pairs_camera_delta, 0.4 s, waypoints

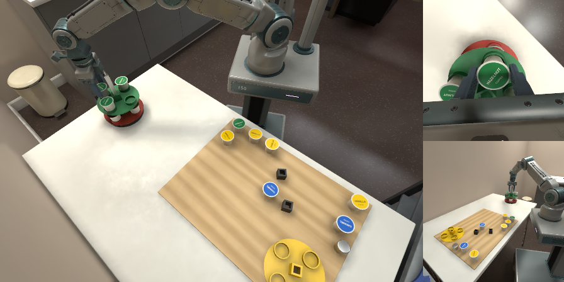R -427 -204 877, 4 54 84, -6 -84 54, 49. Base. Camera 743, -3 -54 -84

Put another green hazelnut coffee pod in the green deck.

position x=+0 y=+3 z=+5 rotation rx=-0.1 ry=+0.0 rz=+0.0 grip=-3 | base forward=+0 left=+0 turn_left=+0.0
